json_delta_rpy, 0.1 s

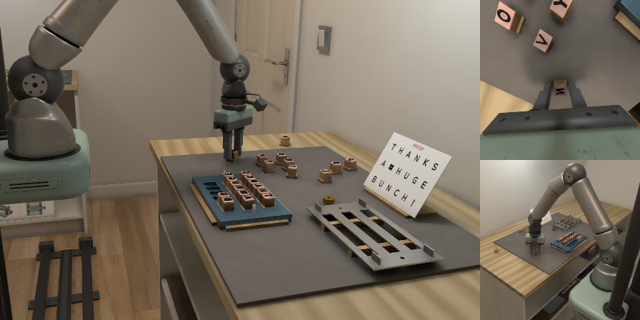R 506 15 30, 0 0 -100, -80 -60 0, 34. Base. Camera 140 -1156 411, 30 90 -31, 95 -30 3

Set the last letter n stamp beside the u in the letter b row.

{"arm": {"rotation": {"roll": 0.1, "pitch": 0.2, "yaw": 0.0}, "grip": 0.00}}
